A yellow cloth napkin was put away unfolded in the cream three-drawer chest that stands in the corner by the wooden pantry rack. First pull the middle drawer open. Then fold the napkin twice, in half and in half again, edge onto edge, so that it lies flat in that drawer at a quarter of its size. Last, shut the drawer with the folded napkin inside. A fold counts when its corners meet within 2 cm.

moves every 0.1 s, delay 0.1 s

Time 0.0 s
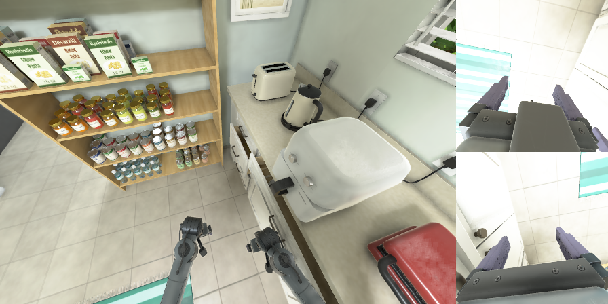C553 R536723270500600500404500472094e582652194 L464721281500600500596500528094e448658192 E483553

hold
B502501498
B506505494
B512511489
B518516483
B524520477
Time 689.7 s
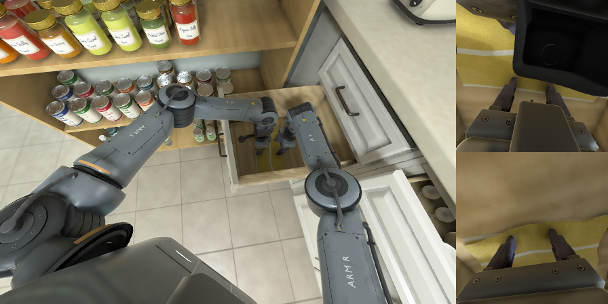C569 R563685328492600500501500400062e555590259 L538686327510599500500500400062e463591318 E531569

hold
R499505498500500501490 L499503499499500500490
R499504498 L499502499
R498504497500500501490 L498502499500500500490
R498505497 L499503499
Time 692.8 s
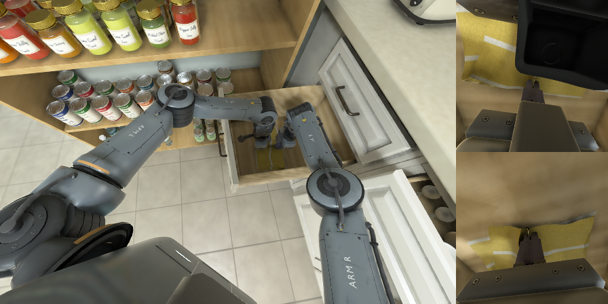C569 R563685327491600499502500400002e556589259 L538684327511599500500500400002e462590319 E531569

R501490500 L499490501
R501486502 L499487502
R501484502 L498484503
R501483501 L498484502
R501484501 L499485502500499501500
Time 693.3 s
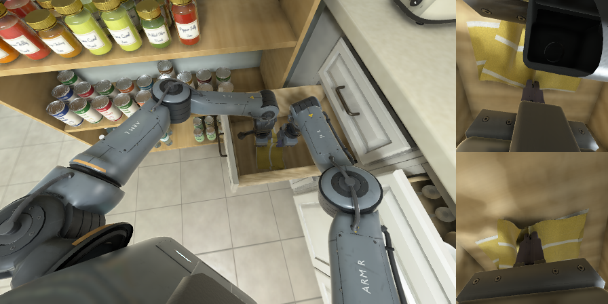C569 R562678328491600500502500400002e561583258 L537677328511599500500500400002e461587321 E531569

R502488501 L500489501
R502492501 L499493501
L499497500
L499499500
hold
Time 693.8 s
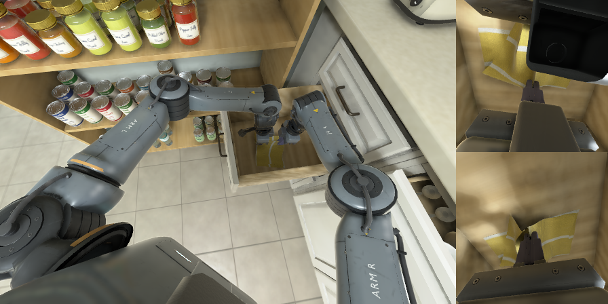C569 R563674328491600499502500400002e562581259 L537673328510599500501500400002e461585321 E531569

hold
R501501499500499500500 L499502499
R500503497 L498504498499499501500
R500505495500499501500 L498506495
R500507494500498502500 L498508493500498501500
R500508495500498502500 L497510494
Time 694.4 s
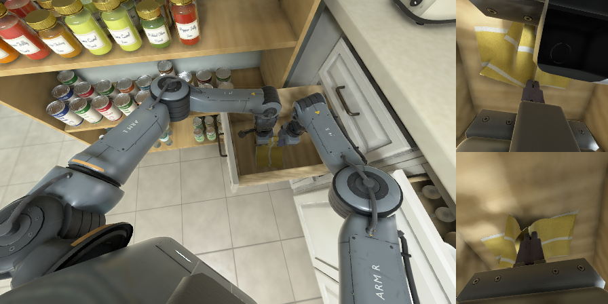C569 R562677326488599499505500400002e565582257 L537676326509600500503499400002e461586321 E531569

R499509496500498502500 L497511495500498501500
R498509498 L496511497500498502500
R499509499500499501500 L497511499
R500509500500499501500 L497510500500499501500
R499508501500499501500 L497509500500499501500
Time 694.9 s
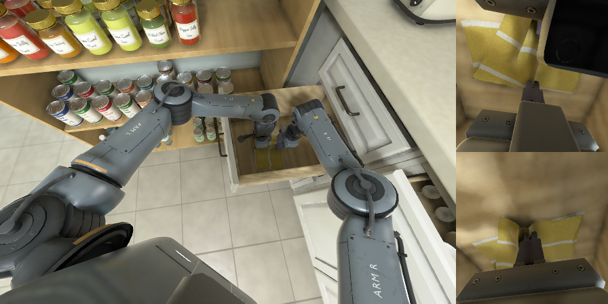C569 R561681325485599499507500400002e564585257 L536681325508600500505499400002e461589320 E531569

R500506501500500501500 L498508500
R501504500 L499506500
L499503500
hold
hold
hold
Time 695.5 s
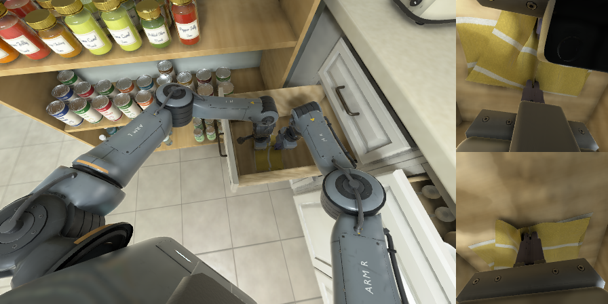C569 R560683325484599499508500400002e562586257 L535683325507600500505499400002e462590319 E531569

R501502500 L499503500500499502500
R501505500500500500512 L500505500500499502512
R502506500 L501506499500500502500
R501506500500500500528 L500506500500500502524
L500504500
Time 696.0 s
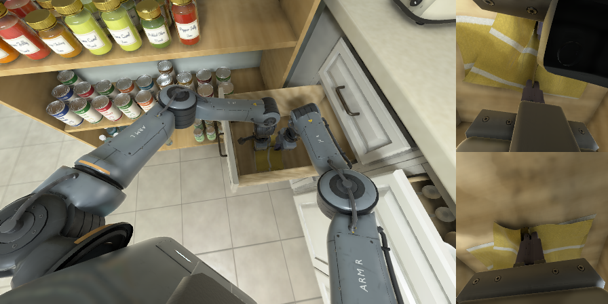C569 R561685326484599499507500400023e560588258 L535686325504600500506500400023e465591318 E531569

hold
hold
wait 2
R499502499500500500516 L500501500500500500512
R498503500e494504501
R498503502500500500532e490505502 L500501500500500500524
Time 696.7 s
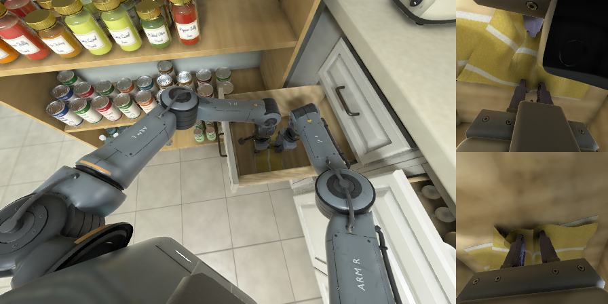C569 R561685326484599498507500400030e558589258 L535686325504600500506500400026e465591317 E531569

R498503502e490505502 Le500497501
R498502502500499500540e490504501 L500501500500501500534
R498502502500499500527 L500501500
R498502502501500500526 L500501500500500500540
R498502503 L499501500500500499540
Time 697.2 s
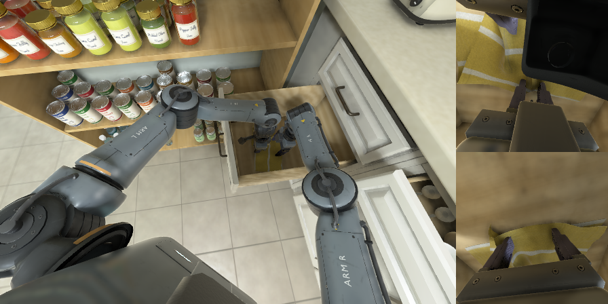C569 R560685327485599499508500400091e554590259 L535686326504600500506500400027e465590318 E531569

R499502503500500501500 L500501501500500499540
R498502504 L499501501500500500529
R498502503e500500500
R498502502e502498500 L499501500
R499502502e500499500
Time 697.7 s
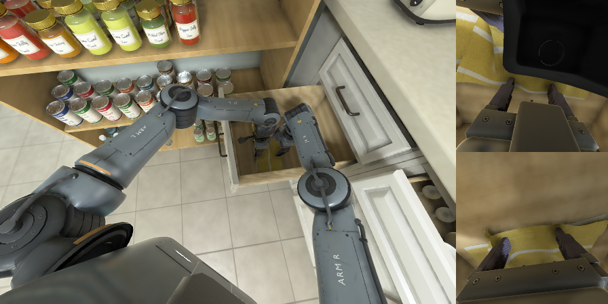C569 R560685329484599499508500400091e553590259 L535686326504600500506500400070e465590318 E531569

Re500500500
hold
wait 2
R499501500 L499499500
R499498499e508493500 L499497500
R499493498 L500492500
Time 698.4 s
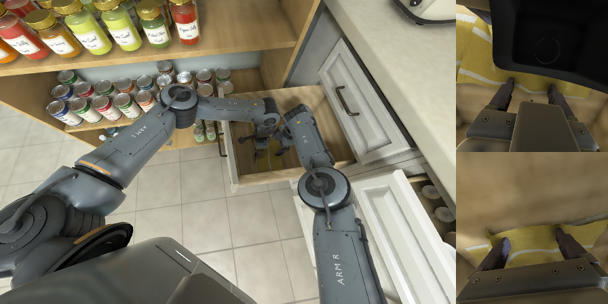C569 R560685329484599499508500400092e554589259 L535685326504600500506500400070e465590318 E531569

R501488497 L501487500
R502483497 L500482500500500499500
R501479497500500499500 L499479500
R501477496 L499478500500500499500e494483506
R501478496500500499500 L499479500e494481505
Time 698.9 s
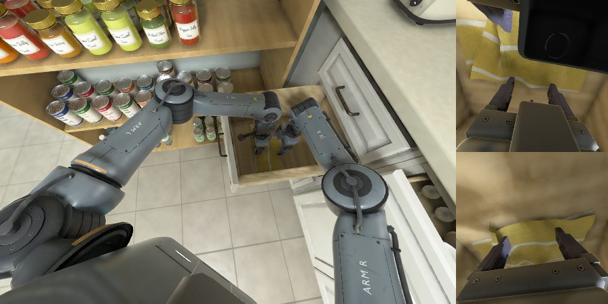C569 R561675328485599499508500400092e565579258 L535675326506600500506500400070e462584321 E531569

R502483497 L499484500499500499500e495486504
R501490498 L499490500
R500496498 L499496500500500500500
hold
hold
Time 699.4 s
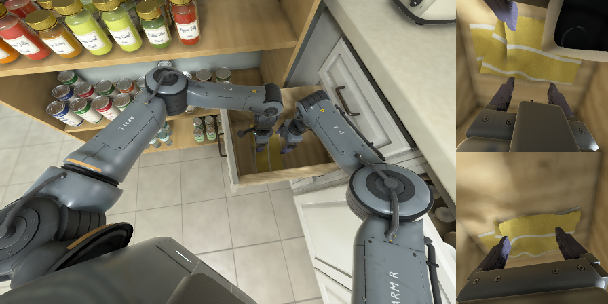C569 R561670327486599499508500400092e568575257 L535670326507600500506499400070e460580322 E531569

L500500500
R500501500500500500460 L500500500500499500476
R500501499500500500460 L500500502500497500500
R501500497500500499460 L500500505500494499500
R502500495499499499500 L501500509501489499500
R503500492499499499460 L501500512501486498500
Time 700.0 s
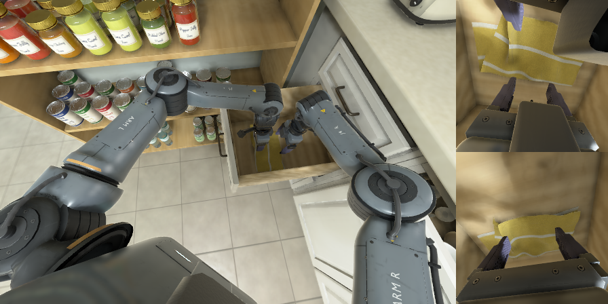C569 R562670325487599498508499400070e569574256 L535670328507600501516500401046e460581322 E531569

R504500491499499499460 L502500514501484498500
R504500491499499498500 L501500516501482498500
R503501491499498498500 L502499515501482498500
R504501490 L501499516502482498500
R504500490498499499500 L501500515502482498500
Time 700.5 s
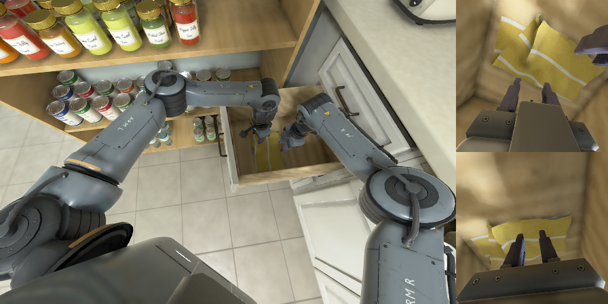C569 R564671321490599497511498401030e575572254 L535670336510599505544501410046e459583322 E531569

R505500490498499498500 L501501515501482498500
R503501491499499498500 L501500515501482498500
R503500492499499499500 L501499515502482498500
R504500492499499499500 L502500514502482498500
R503500494499499499500 L502501515502482498500
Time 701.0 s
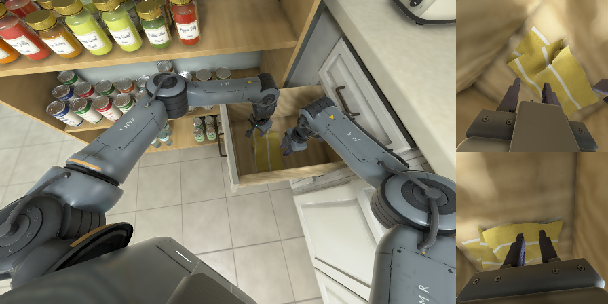C569 R566671316492600494512495401030e578571252 L536670344511599512572501431046e460584321 E531569

R501500496 L503502514502482498500
L503503513502482499500
L504503512503482499500e513500495
R501500500 L505502513503483499500
L505502513503483499500
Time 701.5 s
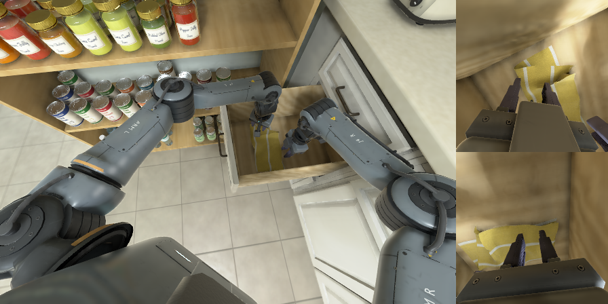C569 R566671314493600493513494401030e579571251 L538671352508598520592501460046e466585319 E531569

L504503512503482500500
L504503512503482500500
L504504512503483499500
L504506511503485499500
L502509509502488500500
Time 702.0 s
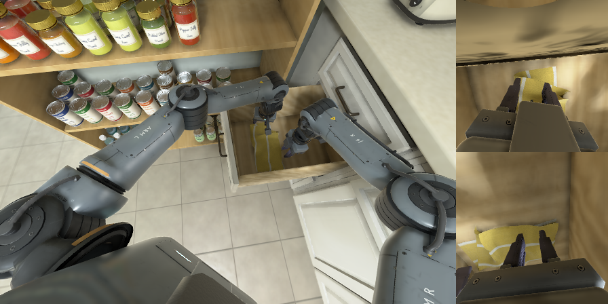C569 R566671314493600493513494401030e579571251 L541674359501596527600501495046e476587313 E531569

L502514506501492500500
L501517504501496499500
L500514503
L499509503500499500500
L501504501
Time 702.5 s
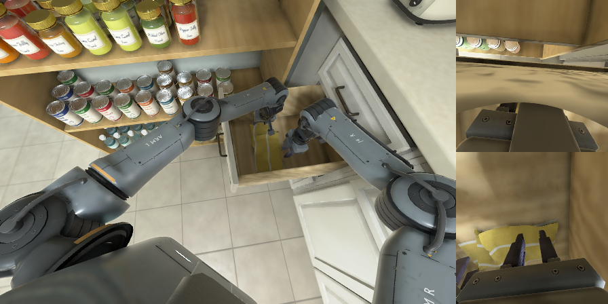C569 R566671314493600493513494401030e579571251 L541681362499596527600500504046e482591307 E531569

L502501500
hold
L499500500
hold
hold
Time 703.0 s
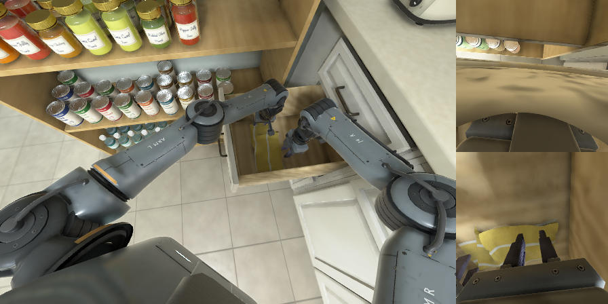C569 R566671314493600493513494401030e579571251 L541681361499596527600500504046e483591306 E531569

L501504497499496500500
L503508495498493500500
L504509496499495499500
L501509497500498500500e513504485
L497508501e508503490
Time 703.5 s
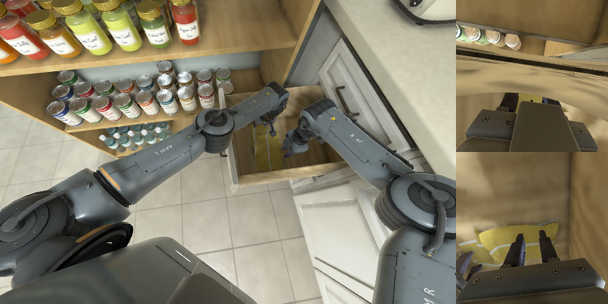C569 R566671314493600493513494401030e579571251 L542685360497597526599500511046e491593298 E531569

L498505500500500500510
hold
hold
hold
hold
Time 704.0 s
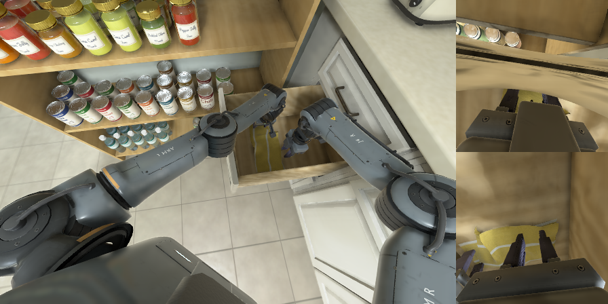C569 R566671314493600493513494401030e579571251 L542685360497597525599500511056e491592297 E531569

hold
L498504500500500500510
hold
L498504500500500500510
hold
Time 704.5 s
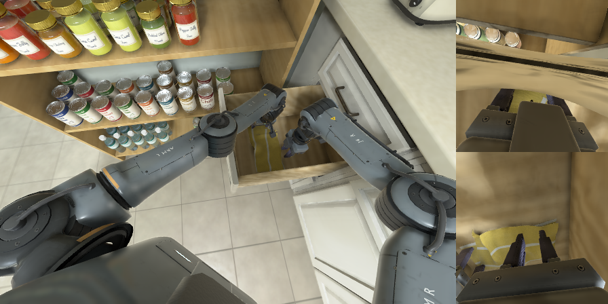C569 R566671314493600493513494401030e579571251 L542685360497597525599500511073e491592297 E531569

L499504500500500500509
hold
L498504500500500500508
hold
hold
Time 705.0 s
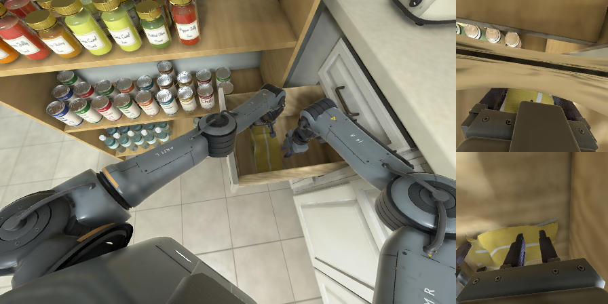C569 R566671314493600493513494401030e579571251 L542685360497597526599501511092e491592297 E531569

hold
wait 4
L500500501501501499500e492503508
L499497500501501500500e484502516
L497492499501501501500
L500485502502503500500
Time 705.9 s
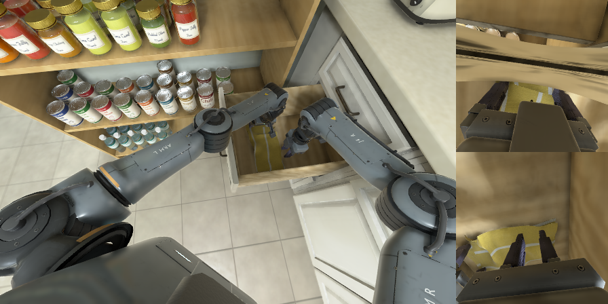C569 R566670314493600493513494401030e579571251 L542683360497596527599500510092e486593303 E531569

L503485502502506500500
L506489501502509500500
L508493500502513500500
L510497501502515500500
L511498502501515500500
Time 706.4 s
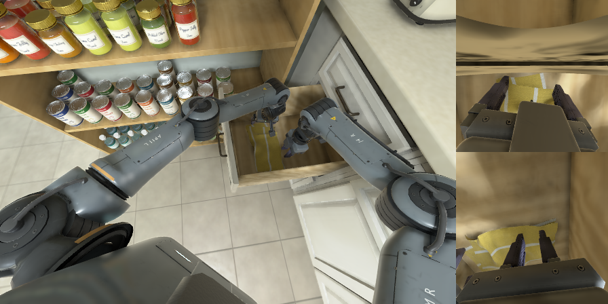C569 R566671314493600493513494401030e579571251 L545678361503595531599501490092e480591309 E531569

L511498501501514500500
L508499500501511500500
L504500500501507500500
L502500500
hold
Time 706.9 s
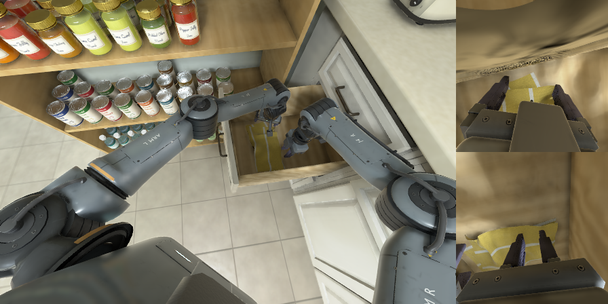C569 R566671314493600493513494401030e579571251 L548677361508595532596501473092e479590309 E531569

hold
hold
L499500499499502500460
L499499497499506500500
L497498495498510501500
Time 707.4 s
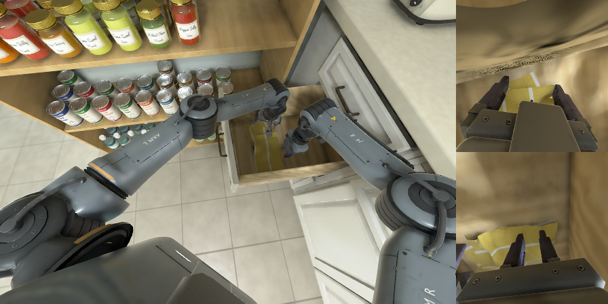C569 R566671314493600493513494401030e579571251 L549677360509595530595501469092e478590310 E531569

L496497494497513502500
L496496493497515502500
L495496492497516501500
L495496491497517501500
L495496491497517502500
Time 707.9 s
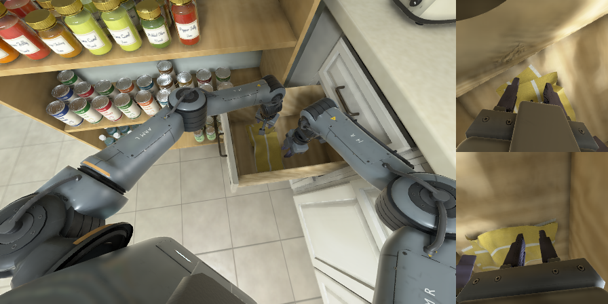C569 R566671314493600493513494401030e579571251 L546675356514597522582501443052e470589316 E531569

L496497491496517502500
L496497492496516502500e496492504
L495498492497516503500
L496499491497517504500
L497501491497516505500
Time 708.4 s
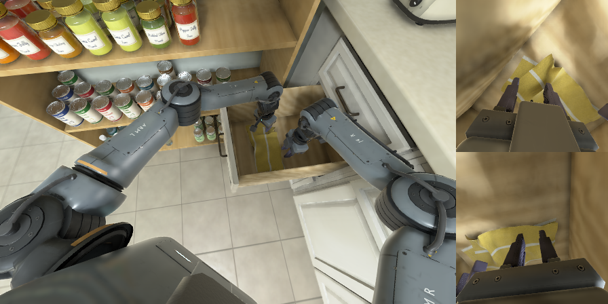C569 R566671314493600493513494401030e579571251 L543674351514599510557501418052e469585317 E531569

L498501491498516505500
L497501491498516505500
L497501492497516505500
L497501492497516506500
L497501492498516505500
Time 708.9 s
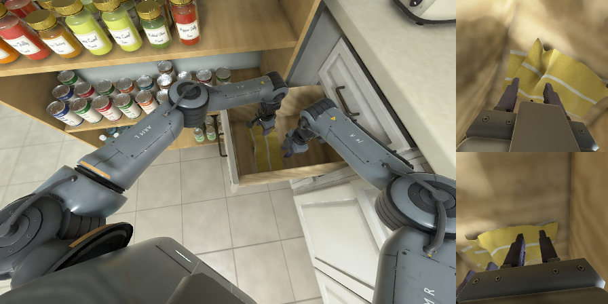C569 R566671314493600493513494401030e579571251 L542675347506600503532501405052e475584314 E531569

L497503492498515505500
L497505493498513505500
L499507495499509503500
L499510497499505501500
L499509499
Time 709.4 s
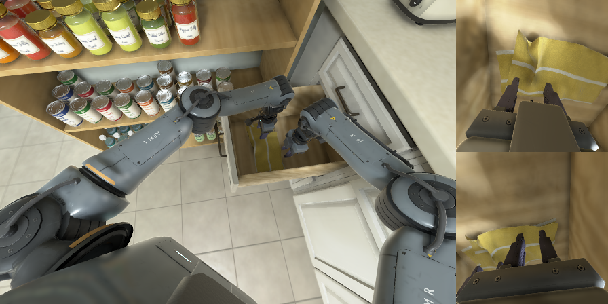C569 R566671314493600493513494401030e579571251 L541678343500600499511499401052e481585310 E531569

L499506500
L500503501
hold
hold
hold
L504506500500500501500
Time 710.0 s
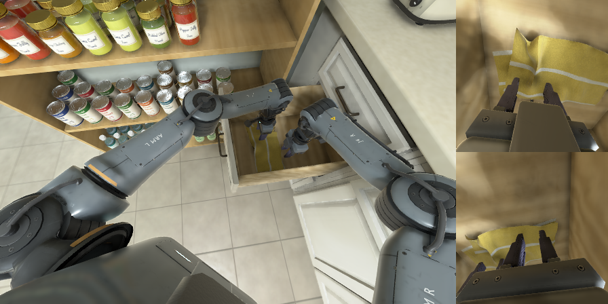C569 R566671314493600493513494401030e579571251 L541680344500600499511499401052e481586309 E531569

L508512500
L508512498e516507483
L503509499500500499490e503504496
L498505502e501504499
L498503502e502503498
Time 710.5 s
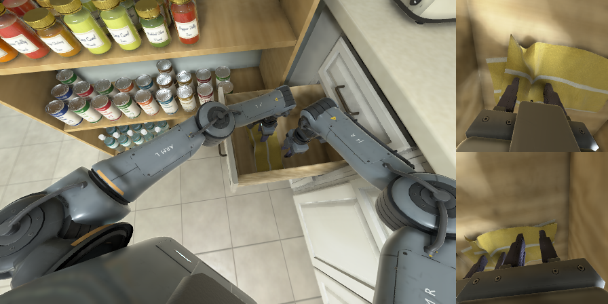C569 R566670314493600493513494401030e579571252 L543684343500600499511499401052e488589302 E531569

Le502502499
hold
hold
L500500500500500501488
Le500498499
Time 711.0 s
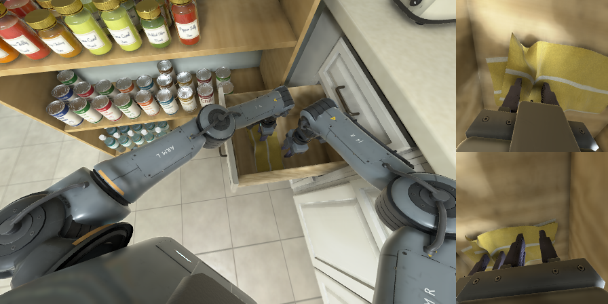C569 R566671314493600493513494401030e579571251 L543685344500600499511499401035e490590300 E531569

Le495496505
Le497498502
Le499500499
Le499500499
L500500500e499500499
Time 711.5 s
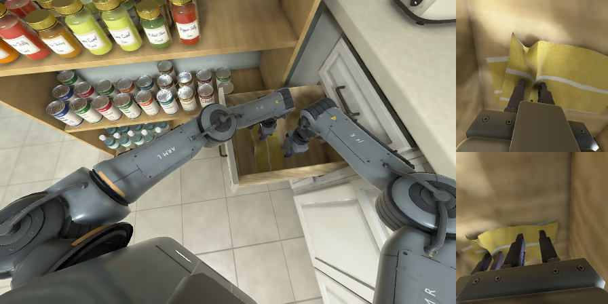C569 R566670314493600493513494401030e579571251 L543685343499600499511499401030e489589301 E531569

Le499500499
L500500500500500500488e499500500
Le499500500
Le499500499
hold
hold
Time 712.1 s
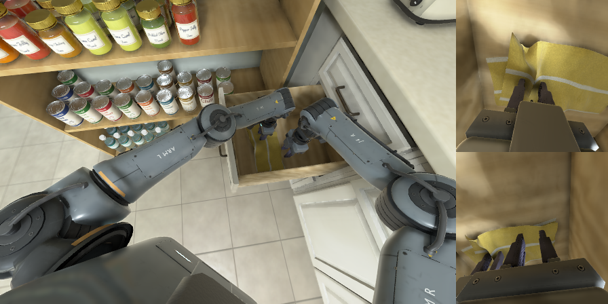C569 R566671314493600493513494401030e579571251 L543685343500600499511499401022e489589301 E531569

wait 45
L500500500500500500491
L500500500500500500491
L500500500500500500491
hold
L500500500500500500492
hold
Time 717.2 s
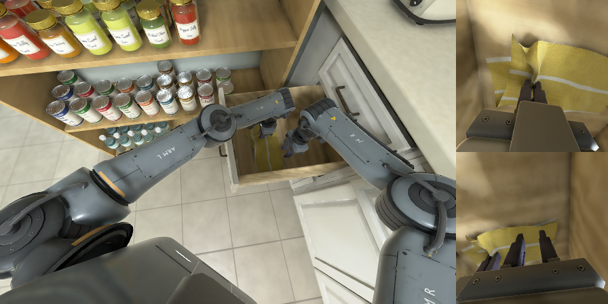C569 R566671314493600493513494401030e579571251 L543685343500600499511499401006e489589301 E531569

L500500500500500500495
hold
hold
hold
hold
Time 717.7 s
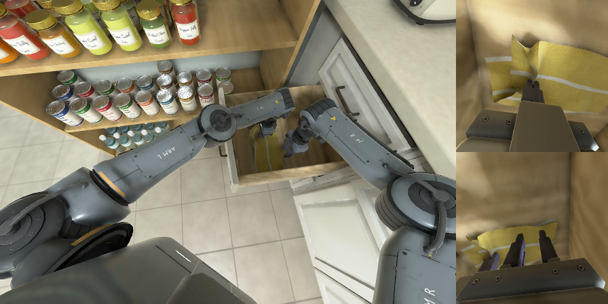C569 R566671314493600493513494401030e579571251 L543685343500600499511499401002e489589301 E531569

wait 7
L499498500
L498495500
L497491501
L495488501500500501500
L493487500
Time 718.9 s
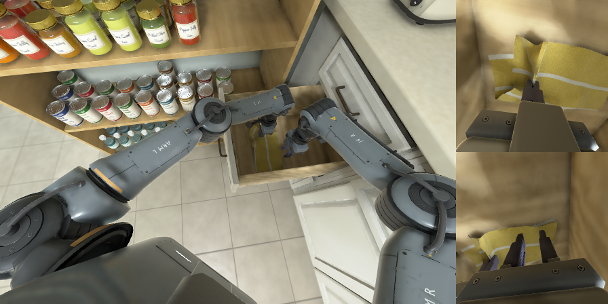C569 R566671314493600493513494401030e579571251 L541681343499600499511499401002e485586306 E531569

L491488499500499502500
L487490499500497502500
L485493498499497502500e483489514
L485494499499497501500e484488514
L486496499499497501500e486491511
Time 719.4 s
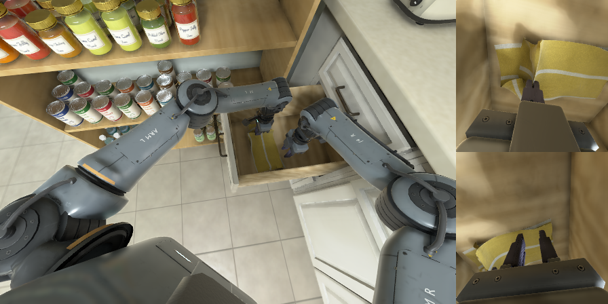C569 R566671314493600493513494401030e579571251 L534676343496600498516499401002e476580314 E531569

L490497499500498501500e489494507
L494498499500498501500e496496504
L497499499
hold
hold
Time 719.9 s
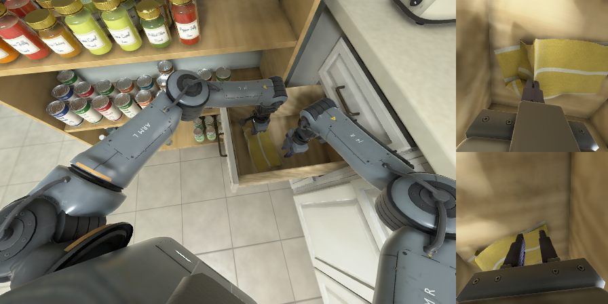C569 R566670314493600493513494401030e579571251 L531675343495600498518499402002e473578316 E531569

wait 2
R493504505501496500529 L500500500500499499500
R485508511501492501500 L499500500501498498500
R474512517502489503500 L497500500501497496500
R469515521503486504500 L498500501501496495500
R474517518502488503500 L499500500501496496500
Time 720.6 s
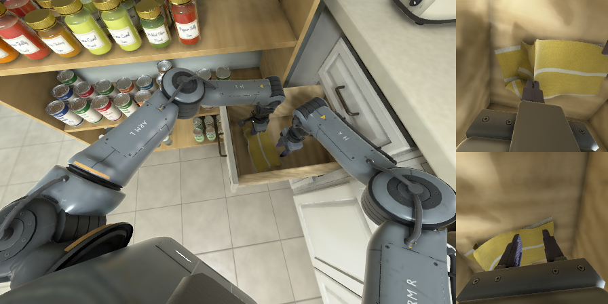C569 R557676321490599495529498404059e569575256 L531675343500600499523499403002e467578319 E531569

R483516512502492502500 L500500499501497497500
R493517506501496501500 L501500499500499498500
R499517501
R500514500
R501512500
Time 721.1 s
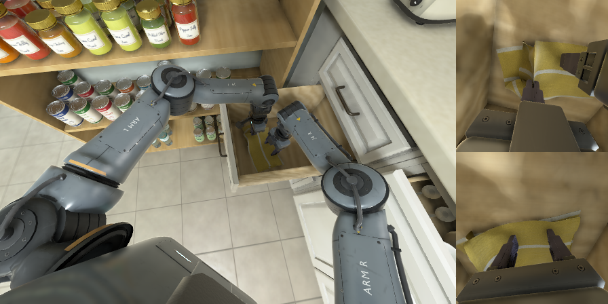C569 R552684324489599495537500407059e559583259 L531675343503600500525499403002e464578320 E531569

R503507500501501500500 L501501499
R505504498501503499500 L503502499500501500500
R508505497500505499500 L505503498500502500500
R510504496500506499500 L506503496500503500500
R510504495500506499500 L507504496500503500500
